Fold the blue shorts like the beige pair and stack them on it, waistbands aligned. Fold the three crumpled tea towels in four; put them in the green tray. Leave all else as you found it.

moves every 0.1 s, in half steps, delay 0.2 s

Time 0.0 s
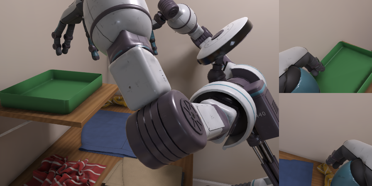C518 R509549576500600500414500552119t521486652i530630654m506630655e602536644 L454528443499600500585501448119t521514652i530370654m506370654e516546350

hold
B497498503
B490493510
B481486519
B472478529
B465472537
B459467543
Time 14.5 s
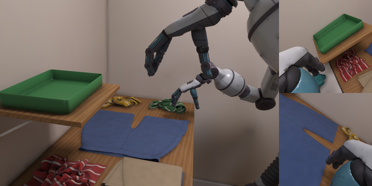C518 R576630590500600500403500523119t521486652i530630654m506630655e702622609 L529531404499600500598501479119t521514652i530370654m506370654e616550335

L465586525500494498500e487562526
L464596531500494498500e484570534
L467608541501496496500e485576540
L469614552501496496500e486580544
L472618560498496498500e487580551
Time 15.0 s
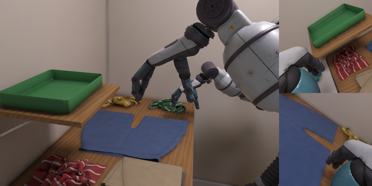C518 R576630590500600500403500523119t521486652i530630654m506630655e702622609 L520553409503600501599497484119t521514652i530370654m506370654e612564341

L478624571498498498500e488586557
L482620580e490584561
L489620589498500500500e493584566
L496614597e494580570
L503606604500502502500e498578573
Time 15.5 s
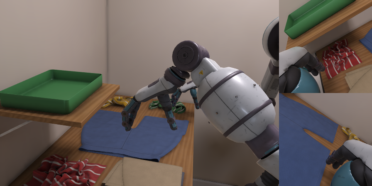C518 R576630590500600500403500523119t521486652i530630654m506630655e702622609 L513585426507600501599493486119t521514652i530370654m506370654e609586355

L508600607500504502500e500574575
L514588610500504502500e501568575
L518576611499506504500e504560574
L522566607499506506500e506554570
L525556602499506506500e507548566
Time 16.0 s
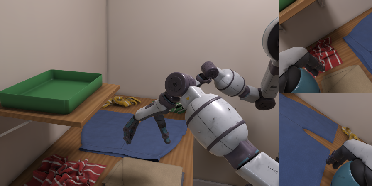C518 R576630590500600500403500523119t521486652i530630654m506630655e702622609 L513610450507600500599493485119t521514652i530370654m506370654e607606375

L525546593501506504500e508542562
L524536585501506504500e507536556
L522528575501504504500
L520520562501504504500
L516512547501504504500
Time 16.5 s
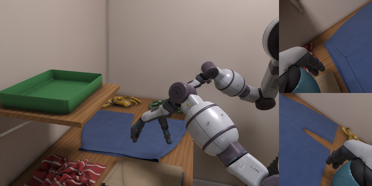C518 R576630590500600500403500523119t521486652i530630654m506630655e703622609 L520626479503600499598497480119t521514652i530370654m506370654e609618392

L513508533
L505506517
L501502506502500500500
L500500500
hold
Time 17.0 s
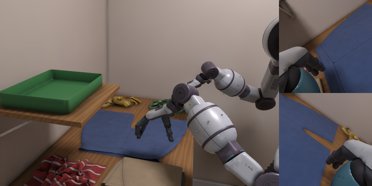C518 R576630590500600500403500523119t521486652i530630654m506630655e703622609 L523630491500600499597500477119t521514652i530370654m506370654e609622399

hold
R500502500t500502501i500498501m500498500 L500502500t500498501i500502501m500502500
R500504500t500505501i500495501m500494500 L500504500t500495501i500505501m500506500
R498506500t500508501i500492501m500491500 L498506500t500492501i500508501m500509500
R498508500t500510501i500491500m500490500 L498508500t500490501i500509500m500510500
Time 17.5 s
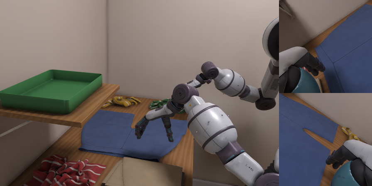C518 R576630590500600500403500523119t521488652i530628654m506629654e703622609 L523630491500600500597500477119t521512652i530372654m506371654e610622399

R498510500t500510500i500490500m500490500 L498512502t500490500i500510500m500510500
R498512500t500510500i500490500m500489500 L500514502t500490500i500510500m500511500
R498514500t500510500i500490500m500489500 L500514500t500490500i500510500m500511500
R498516498t500511500i500490500m500489500 L498514500t500489500i500510500m500511500
R498516498t500511500i500489500m500489500 L498516502t500489500i500511500m500511500
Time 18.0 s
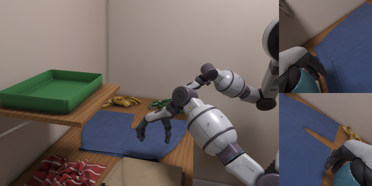C518 R575633590500600500403500523089t522503653i530612655m506613654e703623608 L523633491500600500597500477089t522497653i530388655m506387654e611623399

R498514498t500510500i500489500m500489500 L498516502t500490500i500511500m500511500
R498514500t500510500i500489500m500489500 L498516500t500490500i500511500m500511500
R498516500t500509500i500489500m500489500 L498516500t500491500i500511500m500511500
R498516498t500509500i500495500m500495500 L500516500t500491500i500505500m500505500
R498516498t500502500i500496500m500496500 L500516502t500502500m500501500
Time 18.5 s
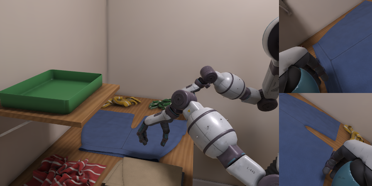C518 R575636589500600500403500523059t522517653i530597655m506597655e704623607 L522637491500600500597500477059t522483653i530403655m506403655e612623399

R498514500t500503500 L498516502t500493499i500507499m500503499
R498516500t500501500i500497500 L498516502t499500500i500502500m500502500
R496516499t500508499i500494499m500497499 L498516502t500499500m499500500
R496516499t500501500i500500499m500499500 L498516500t501491499i500504499m500503500
R498514500i500502500m500501500 L498516500t500498500i500499500m500501500
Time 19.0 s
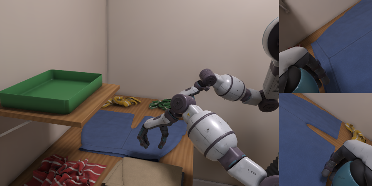C518 R574641589500600500403500523043t522525653i530588655m506589654e705624606 L522642491500600500597500477043t521475653i530412655m506411654e614624399

R498514498t500498500 L498516500m501500500
R498514498m500501500 L500516502m500499500
R498514500 L498516502
R498514500 L498516500
R498514500 L498514500
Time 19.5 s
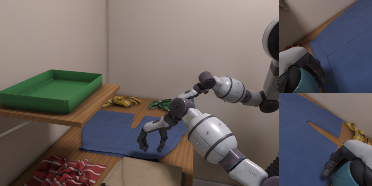C518 R573645589500600500403500523042t521527653i530589655m506590654e706624604 L521646491500600500597500477042t522473653i530411655m506411654e615625399

R498512498 L500512500
R498510498 L500508500
R498508500 L498506500
L498504500
R500502500
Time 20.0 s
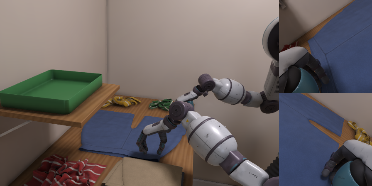C518 R573648588500600500403500523042t521527653i530589655m506590654e707625603 L521649491500600500597500477042t521473653i530411655m506411654e617625399

L500502500
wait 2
R500502500
R500506500 L500506500
R500514500502500502500 L500512502500500502500
R500520502 L500518502
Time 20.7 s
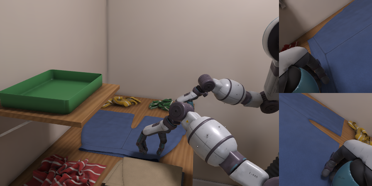C518 R573649588500600500403500523042t521527653i530589655m506590654e707625603 L521650491500600500597500477042t521473653i530411655m506411654e617625399

R500522502 L500520502502500502500
R500522502500500502500 L500520502
R498522502 L502520502
R500518502502500502500 L500516502500500502500
R500516502 L500516502
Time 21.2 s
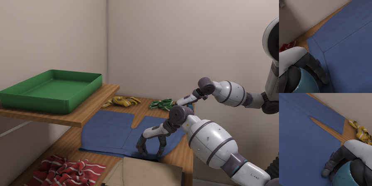C518 R573654589499600500403499523042t521527653i530589655m506590654e709625601 L521654492499600500597501477042t521473653i530411655m506411654e619626399

R500514500 L500512500
R500512502500500500500 L500512500
R500510502 Lt500501500
R500508502 L498508500
R500506502t500500501m500500501 Lm500499501
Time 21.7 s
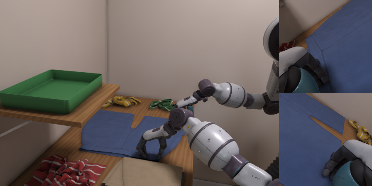C518 R572655589497600501403497523042t521527653i530589655m506589654e710625601 L521656492498600500597502477042t521472653i530411655m506411654e620627400

L498506500
Lt500501501
hold
Rt500499500 Lt500502501
Ri501500500m499500500
Rt500502500i500498500m500498500 Lt500499500i500502500m500502500
R498506502t500505500i500495500m500494500 L498506502t500495500i500505500m500506500
R496506501 L496506501i500505500
Rt500506500i500495500m500494500 Lt500494500i500506500m500506500
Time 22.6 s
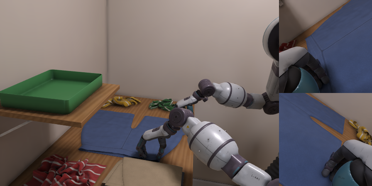C518 R572655589497600501403497523042t522527653i530589655m506589655e710625601 L521656492498600500597502477042t521473653i530411655m506411655e620627400

R496506501t500505500i500495500m500494500 L496506501t500494500i500506500m500506500
R496506501t500505500i500495500m500494500 L496506501t500494500i500506500m500506500
R493506503t500505500i500495500m500494500 L494506501t501494500i500506500m500506500
Rt500506500i500495500m500494500 Lt501493499i500507499m500506499
R496506501t500506500i500494500m500494500 L494506501t500493499i500507499m500507499
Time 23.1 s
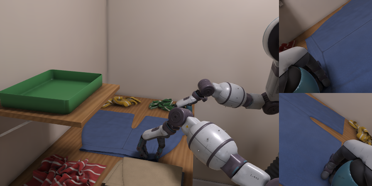C518 R572655589497600501403497523028t521533654i530581655m506581655e709626601 L520656492498600500597502477028t521468654i530419655m506420655e619627400

R496506501t500506500i500494500m500494500 Lt500493499i500506499m500506499
R496506501t500507499i500494499m500493499 L496506501t500495500i500505500m500505500
R496506501t500507499i500494499m500493499 L496506499t500495500i500504500m500505500
Rt500506500i500495500m500494500 L496506499t500495500i500505500m500505500
R498506502t500505500i500496500m500495500 L496508499t500494500i500505500m500506500
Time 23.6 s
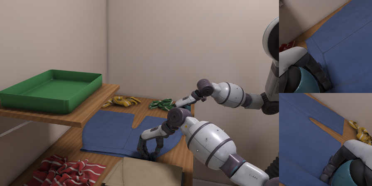C518 R570655589497600501403497523012t521540654i530573655m506572655e708626601 L519656493498600500597502477013t521461653i530427654m506428655e618627401

R496506501t500501499i500495500m500494499 L496508501t500493500i500505500m500506500
Ri500494500m500494499 Lt500498499i500506499m500506499
Ri500494500m500494500 L498508500i500507499m500502499
Ri500493499m500496500 Li500507499
R502508500t501515496i500491496m500497498 Lt500490497i500504498m500504498
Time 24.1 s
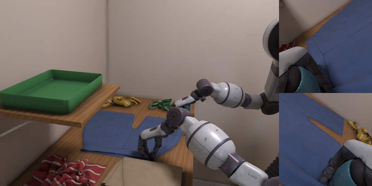C518 R569655590497600501403497523004t521542654i530568655m506564655e707626601 L518656493498600500597502477005t521458655i530433655m506433656e618627401

R502508500t503528491i499483492m501493495 L500506498t502477494i499511495m501508497
Rt505538485i498478489m501490494 Lt503466488i499518491m501512495
Lt504463485i499522489m501513493
hold
Rm501490495 Lm501514493
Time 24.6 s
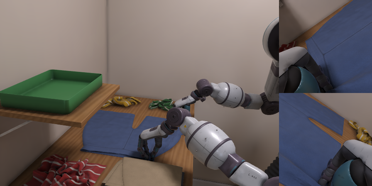C518 R569655590497600501403497523000t521544653i531563654m506561654e707626601 L518656493498600500597502477002t522457654i531435655m506434655e618627401

Ri497479490
R500504500 Li501523489
R496498501t505535485m500489494 L496502499500500500500
R491488503500500502500 L496496499500500502500i501524489
R487472504t505536485i499478490 L494490499
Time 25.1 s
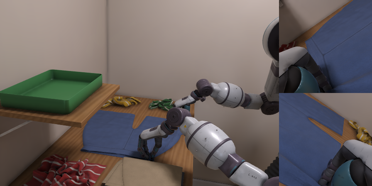C518 R569655590497600501403497523000t520544653i530563654m506561654e707626601 L518656493498600500597502477001t521456653i528434655m505435655e618627401

R483460503502500502500m503490495 L492482501501500504500
R477450504501500504500i499477489 L488476502501500504500t505464485
R473448506m503489495 L486474502501500506500
R466442508499500504500 L483470503503500507500
R462442508501500504500 L483472503503500507500
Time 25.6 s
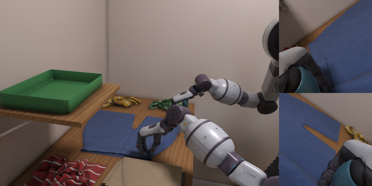C518 R565646591494600501403494523000t520544653i530562655m507561654e702626603 L516652493495600501597505477001t521456653i528434655m505435655e617626401

R460442507501500504500 L481472503501500506500
R458444507501500506500 L481474505501500506500
R458446509501500506500 L479474505503500507500
R456450509501500504500 L479474505503500509500
R454450508501500504500 L479474505501500508500
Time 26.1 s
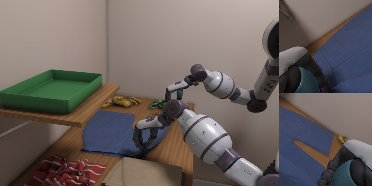C518 R554630593490599502403490523000t521544654i530562654m509561655e689626607 L510644494489599503597512477001t521456653i528434655m505435655e614625402

R454452508501500504500 L479478505501500506500
R454454510499500504500 L477478504501500506500
R452456510499500504500 L477476504501498506500
R450456510501500504500 L475476504501498506500
R450456510 L475478504501500504500
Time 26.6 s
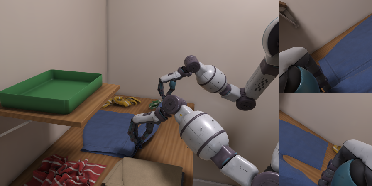C518 R542617595487599503404486523000t521544654i530562654m509561655e673624609 L504637496482598504596518477001t521455653i528433655m505435655e610625404

R447454511 L475478504503500505500e480490501
R443454511500500502500 L473476506503500507500
R441458510 L471478505501500506500
R439460512502500502500 L471480505501500504500
R439464514 L471482505501500504500
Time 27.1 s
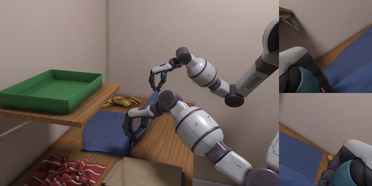C518 R529607598485599503404485523000t521544654i530562654m509561654e655620611 L498631497478597505595522478001t521455653i528433655m505435655e605623406

R441468512499500504500 L471484505501500504500
R448474509 L473486506501500504500
R456478509 L477486504501500504500
R466482508 L485490504
R475488506 L489494502500500502500
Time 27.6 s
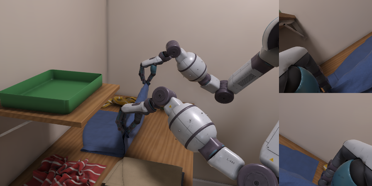C518 R512597601484599503404483523000t521544654i530562654m509561654e639614611 L489626499475597506594526478000t521455653i528433655m505435655e600621409

R488494502 L494498501
hold
hold
hold
hold
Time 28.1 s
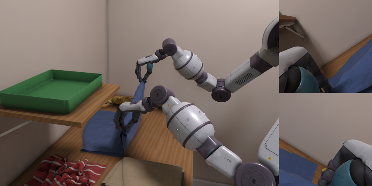C518 R508595602483599503404483523000t521544654i530562654m509561654e634612611 L487625499474596506594527478000t521455653i528433655m505435655e598620410

hold
hold
hold
hold
hold
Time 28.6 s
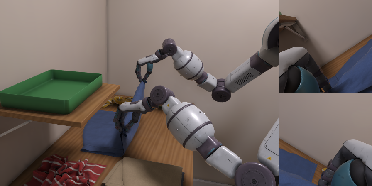C518 R508595602483599504404483523000t521544654i530562654m509561654e634612611 L487625499474596506594527478000t521455653i528433655m505435655e599621410

hold
hold
hold
hold
R491502503 L496500501
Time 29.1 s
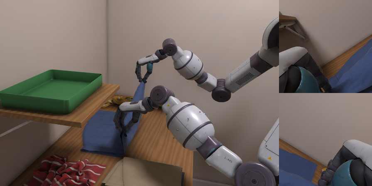C518 R508595602483599504404483523000t521544654i530562654m509561654e634612611 L487625499474596506594527478000t521455653i528433655m505435655e599621410

R481504505 L489500502
R468508507 L483502503
R462510508502500500500 L479504505
R454516508 L477504504500500502500
R448518509 L473506506
R441522510 L470508507
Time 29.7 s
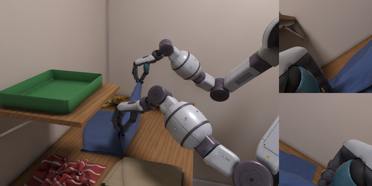C518 R502597604483599504404483523000t521544654i530562654m509561655e630610610 L484626500474596506594527478000t521455653i528433655m505435655e597620412

R439526512 L468508507
R441532512 L470512507
R445532511 L473514506
R448534509 L475516504
R450534510 L475514504
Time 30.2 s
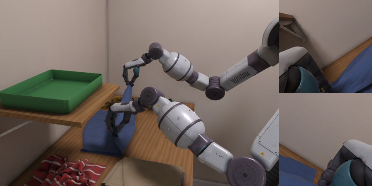C518 R487603607484599504404483523000t521544654i530562654m509561655e622607607 L476628501473596506594527478000t521455653i528433655m505435655e593619415

R452536510502498502500 L475516506
R452536510 L475516506
R454540508500500502500 L477516506500500498500e485492506
R456538509 L477516504e485490506
R458540507 L477516502
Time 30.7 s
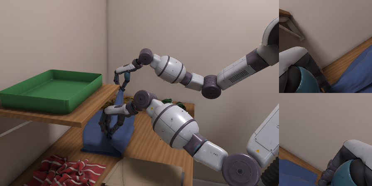C518 R473613609484599504404483522000t521544654i530562654m509561655e614604603 L469632503473596506594527478000t521455653i528433655m505435655e590618419

R458540507 L479518505500500498500
R458542509 L477520504499500496500
R458544509 L477518504499500496500
R458544507 L477520504
R460548507 L479522505499500496500
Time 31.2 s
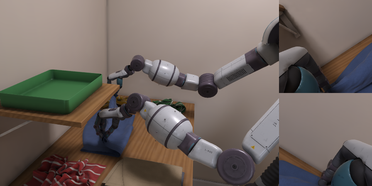C518 R463622612484599504404483522000t521544654i530562654m509561655e607600599 L464637504476597506594525478000t521455653i528433655m505435655e586616422

R462550508 L479522505499500496500
R464552506 L481522503499500496500
R470554507 L486526502
R473548506 L485522504500500498500
R479540505 L488518502500500498500
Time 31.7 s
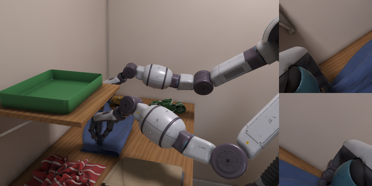C518 R451636614483599504404483522000t521544654i530562654m509561655e598595594 L458643505480598504595520478000t521455653i528433655m505435655e583614426

R483536503 L489516502498500498500
R488530502 L494512501
R490520500 L496508501
L498506500500500500500
hold
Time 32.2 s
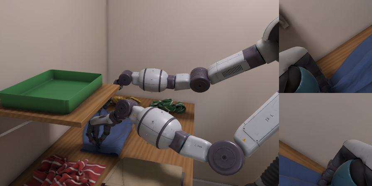C518 R445647615483598504404483522000t521544654i530562654m509561655e592589590 L455648506482598504596518478000t521455653i528433655m505435655e581613429

hold
hold
Ri498479490m498489494 L500500498500500498500i501524489
R500502502t503523491i499491495m497499497 L498500498t503478492i501512495m501502497
R500502502500500498500t501495499i499516501m498518501 L498500500t501505499i502487501m501482501
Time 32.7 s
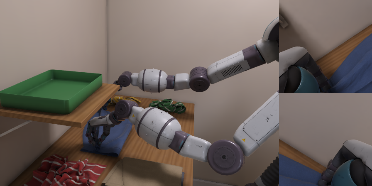C518 R445648615483598504404482522000t521544654i530562654m509561655e591589589 L455649506482598504596518478000t521455653i528433655m505435655e581613429

Rt500476500i499532500m498532501 L498502502500500498500t500523500i501477500m501476500
Rt501471501i500530500m499528501 Lt500528500i501473499m501472499
R500502500498500498500t500479500i500521499m499517499 L498500500498500498500i500480499m501483499
Rt500493500i500508500m499508499 L498502500498500498500t500508500i500491500
R500500500i500502500 L498500502499500496500t500501500i500498500m500498500
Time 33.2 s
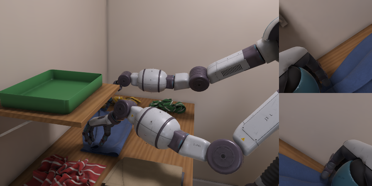C518 R445648616484599504404483522042t521526654i530589655m506589655e591588589 L454649506484599504596516478040t521473653i530413655m506412655e580612430

R502502500500500498500t500501500m500502500
R502502500 L498500502500500498500
R500500500498500498500 L496500499500500498500
L496500499
R500500500500500498500 L498500502498500498500
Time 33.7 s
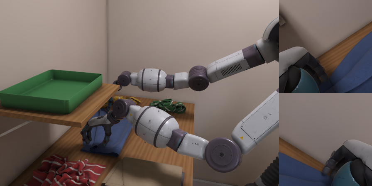C518 R445649616485599504404485522057t522519653i530596654m506596654e590587589 L454649506487599503596514477057t521481653i530404655m506404654e579611431

R502504500500500498500 L500502502499500496500
R500502500500500498500
R500500500498500498500 L498502500500500498500
hold
R500500500
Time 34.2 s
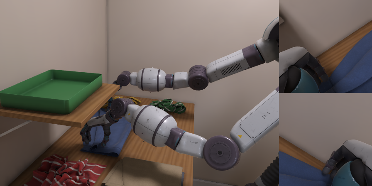C518 R446649616487599503404487523056t522520653i530596654m506596654e589586589 L454649506489599503597511477057t521480653i530404655m506403654e578610432

hold
hold
hold
R502496498t500504500i500497500m500497500 L500498502t500496500i500504500m500503500
R503494496502500502500t500503500i500498500m500499500 L501494506500500502500t500495500m500505500
R505492495501500504500t501514498i500492499m500496499 L502490511501500506500t500499500i500501500m500501500
